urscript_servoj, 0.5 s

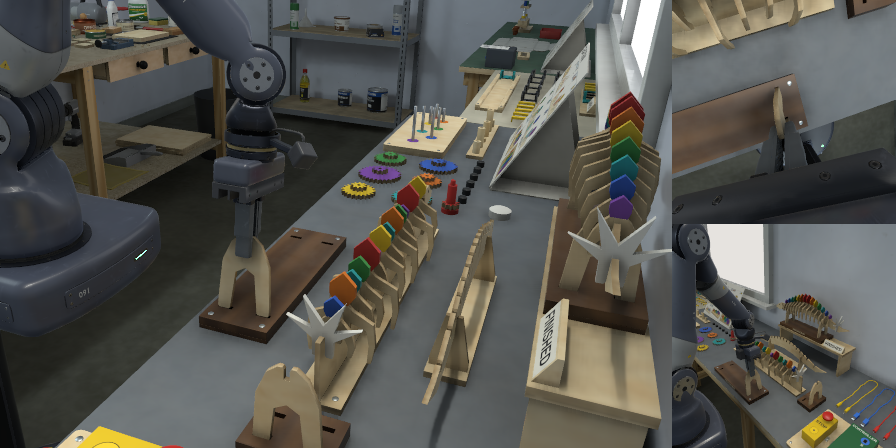R joints -19 24 115 -12 44 28, 361 70 110, 0 -16 -99, 0 -99 16, 6. Torso joints 505. Base. Camera 721 -600 491, -30 86 -42, 94 35 4
servoj([-0.3353, 0.4213, 2.0116, -0.2178, 0.7701, 0.4968])
rq_move(242)
set_torso([0.505])
set_base([0.000, 0.000, 0.0000])

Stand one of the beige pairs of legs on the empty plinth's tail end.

servoj([-0.3224, 0.4265, 2.0150, -0.1902, 0.7527, 0.4647])
rq_move(254)
set_base([0.000, 0.000, -0.0001])
